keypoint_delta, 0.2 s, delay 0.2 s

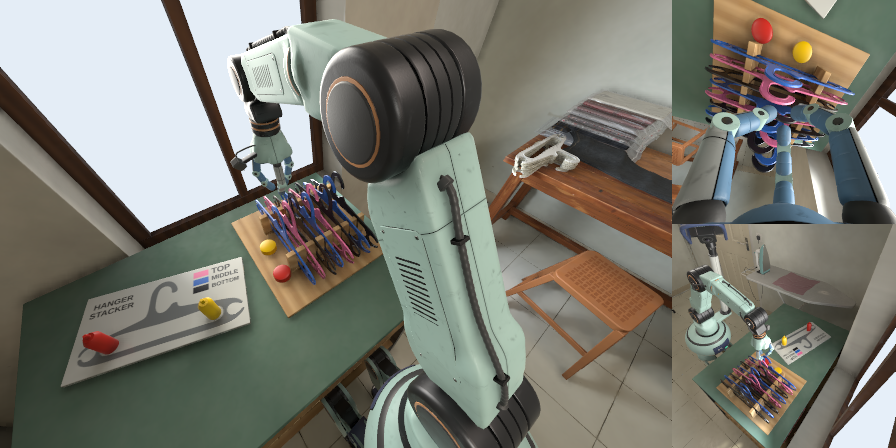R -147 409 488, 0 100 -1, -43 1 90, 20, tips 0 -18 147, 15 9 146, -15 9 147. Base. Camera 668, 0 75 66, 100 0 0

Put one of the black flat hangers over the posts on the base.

R507496510526499525485500479t500499500i500500500m500500500 B500500500
